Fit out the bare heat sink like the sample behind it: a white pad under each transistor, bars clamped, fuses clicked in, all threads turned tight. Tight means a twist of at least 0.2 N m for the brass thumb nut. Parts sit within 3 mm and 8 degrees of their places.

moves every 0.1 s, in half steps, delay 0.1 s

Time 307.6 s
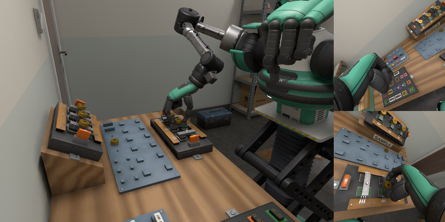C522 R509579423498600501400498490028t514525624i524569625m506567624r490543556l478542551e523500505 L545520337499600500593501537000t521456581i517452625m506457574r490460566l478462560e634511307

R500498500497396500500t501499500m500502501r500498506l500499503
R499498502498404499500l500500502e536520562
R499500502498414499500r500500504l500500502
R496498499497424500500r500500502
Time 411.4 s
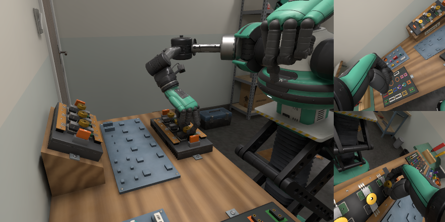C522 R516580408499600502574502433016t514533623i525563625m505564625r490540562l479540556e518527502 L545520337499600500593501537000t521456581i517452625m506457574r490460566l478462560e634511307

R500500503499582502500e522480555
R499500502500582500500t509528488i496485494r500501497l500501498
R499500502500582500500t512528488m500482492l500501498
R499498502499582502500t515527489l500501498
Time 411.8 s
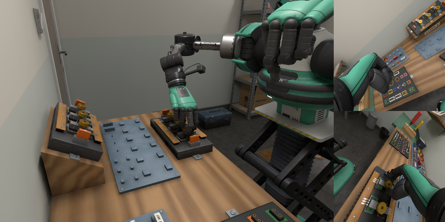C522 R516580409499600503527504404014t506534622i525561625m505565625r490540559l479540554e522524512 L545520337499600500593501537000t521456581i517452625m506457574r490460566l478462560e634511307

R496498502499574502500t519527489r499501499
R500498503499544502500
Ri496482493m501485493r500501499l500501499
R503498503500504500500
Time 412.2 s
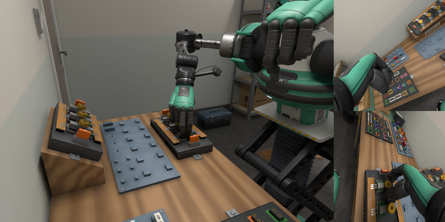C522 R515580408499600503481502402014t508534623i525564625m504562624r490541557l478541552e524521516 L545520337499600500593501537000t521456581i517452625m506457574r490460566l478462560e634511307

Rt516527488i496480493r500502499
Rt511518494i497487496m500491497r500501500
Rt502505499i499497499m499498499r500499500
Rt499499500i500501500m499500500
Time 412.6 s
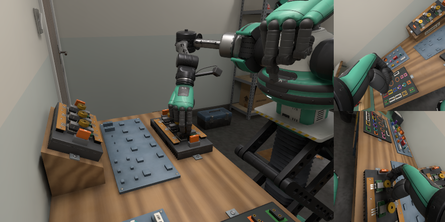C522 R515580408499600502480502402014t509534623i525564626m506562625r490543556l478542551e524521516 L545520337499600500593501537000t521456581i517452625m506457574r490460566l478462560e634511307

Rt500499500i500501500m500501500
Rt501498500i499502500m500501500
Rt501497500i499502500m500501499
Rt503491500i499506499m500506499r500499502l500499502
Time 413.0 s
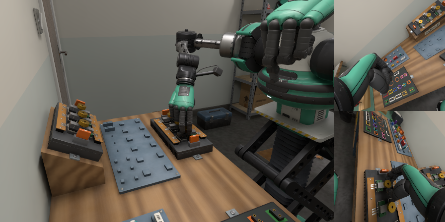C522 R515580409499600503479502402020t508532623i525567626m505565625r490541556l478542551e524521516 L545520337499600500593501537000t521456581i517452625m506457574r490460566l478462560e634511307

Rt504490501i499507499m501509499r500499506l500499503
Rt505493501m502509500l501498506
Rt504497501i499500500m501503501l500499504
Rt503499501m500499501r500500502l500500503
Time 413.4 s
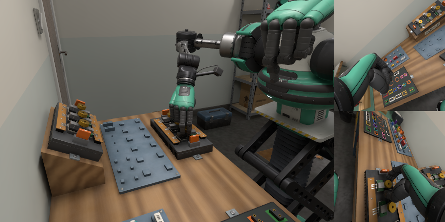C522 R516580409499600503479502402037t512522624i524574625m506574625r490540561l478540555e524521516 L545520337499600500593501537000t521456581i517452625m506457574r490460566l478462560e634511307

Rr500500502l500500502
hold
Rr500500502
Rr500500502l501500501
R500500500500494500500t501501500i500501500r500500502l501499502
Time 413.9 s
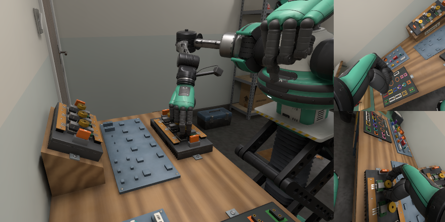C522 R516580409499600503479502402035t515522624i523572625m506572625r490540564l478540558e524521516 L545520337499600500593501537000t521456581i517452625m506457574r490460566l478462560e634511307

R500498497497474500500t501506499i500498500m500497499r500500501l501499501
R498498496494452500500t500501500i500501500m501500500l500500501e498502496
R498498496497432500500t500499500i500499500m501500500
R497498497498418499500m500500501e485532471
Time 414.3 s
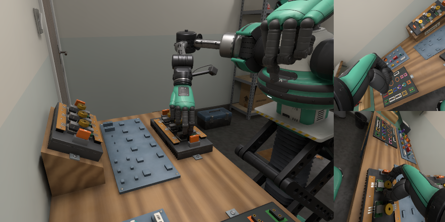C522 R515580408499600501503501400032t515525624i523572625m506571625r490540566l479539560e524522516 L545520337499600500593501537000t521456581i517452625m506457574r490460566l478462560e634511307

R498500499498406499500t500499500
R500502500498400499500m500499500
R500500500502412501500
R500500503503432503500t500501500m500497499
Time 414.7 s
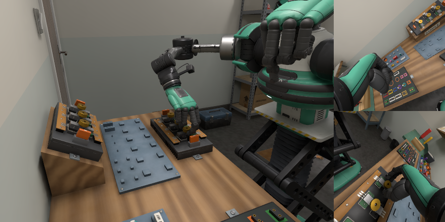C522 R516580408500600500564500423033t515523624i523571625m506571626r490540566l479539560e520528507 L545520337499600500593501537000t521456581i517452625m506457574r490460566l478462560e634511307

R499498504502460504500t500507500i500494500m500492500
Rt500512500i500489500m500488500
R500500503502496501500t500511500i500489500m500492500
Rt500500499i500501500m500498499
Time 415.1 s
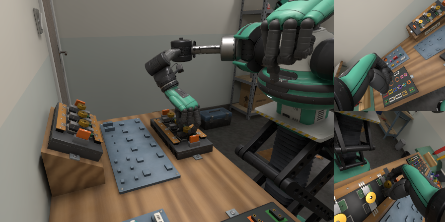C522 R516580408498600501581502442020t515530625i524565626m507565627r490540566l479539560e517529500 L545520337499600500593501537000t521456581i517452625m506457574r490460566l478462560e634511307

R497502503t501510496i499497498m499494496r500500499l500500498
R497502503500502500500t503523491i498491496m499488494r500500497
Rt504529487i498486494m499484492l501500497
R499500502500504500500t503527488i498486495r500500497
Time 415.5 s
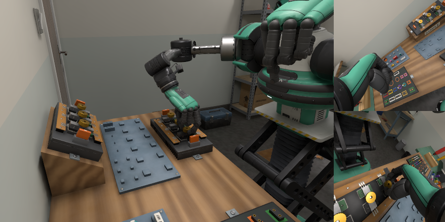C522 R515580408498600502581502442017t515533623i523565625m506565625r490540564l479539558e517529499 L545520337499600500593501537000t521456581i517452625m506457574r490460566l478462560e634511307

R499500502502528501500t503528488i498485495m500482492r500500497l501501497e506488524
R500500503502558501500
R500500503499576502500r500500497l500500498
R500500503499580502500t507528488m499481492r500500497l500500498
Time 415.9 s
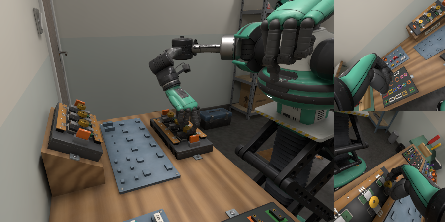C522 R516580409498600503563503423017t511533623i524563624m507566625r491540561l479540555e519528504 L545520337499600500593501537000t521456581i517452625m506457574r490460566l478462560e634511307

R499500502500582500500t511528488l500500498e521478552
R497500500500582500500t514528488i497489496m498478491r499501498l500501498
R496500499500582503500
R497500500500580503500
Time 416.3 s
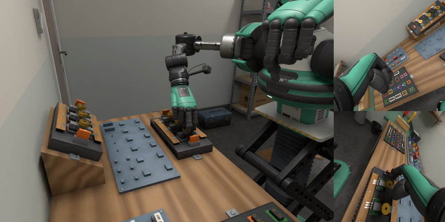C522 R516580409499600503512503401016t509533623i524562624m505567626r490541558l479541553e523524514 L545520337499600500593501537000t521456581i517452625m506457574r490460566l478462560e634511307

R497498500499558502500t515528488i497488496r500501499l500501499
hold
hold
Rt505528487i498489496m501475488r500501499l500500499
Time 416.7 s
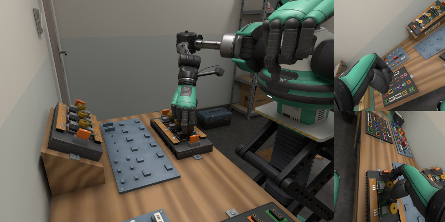C522 R517580408499600502481502402012t520536623i523560624m504567627r490541557l478542552e524523516 L546520337499600500593501537000t521456581i517452625m506457574r490460566l478462560e634511307

Rt497518492i498491497m501478490
Rt495498501i500497499m499493497
Rt495488505i500502500m495503501r500499501l500500501
Rt496487504i501503500m498504501
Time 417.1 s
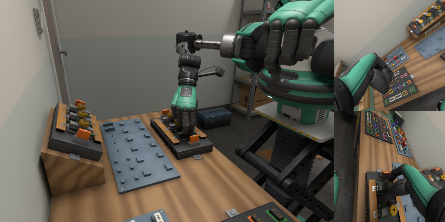C522 R517580407499600503480502402000t526549618i523559624m507564626r490542556l478542551e523523516 L546520337499600500593501537000t521456581i517452625m506457574r490460566l478462560e634511307

Rt496487504i500503500m499504500
R494502508500502500500t495486504i500502500m499503500
Rt493484505i500504500m498505500
R493504505t489476506i500509501m500505500r500499504l501498503
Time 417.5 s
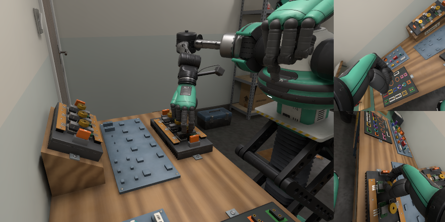C522 R517580408499600502479502402012t526540620i524564624m505569626r490541557l478542552e524523516 L545520337499600500593501537000t521456581i517452625m506457574r490460566l478462560e634511307

Rt488479503i500510501m501503499l500499502
Rt493490501i500509501m502500499r500501505l501498505
Rt498499500i500502500r500500505
Ri500498500l501499504
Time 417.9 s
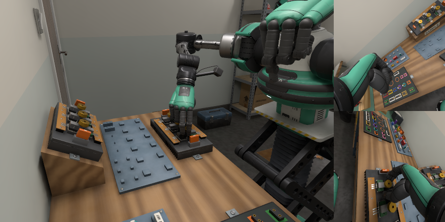C522 R516580409499600502479502402039t515519624i524575625m506573626r490541563l479539557e524523516 L545520337499600500593501537000t521456581i517452625m506457574r490460566l478462560e634511307

Rr500499503
Rt500501500l500500502
hold
Rt500501500i500499500m500499500
R498498499497482500500t500504499m500497499
R498498496496460502500t500501500m500499500
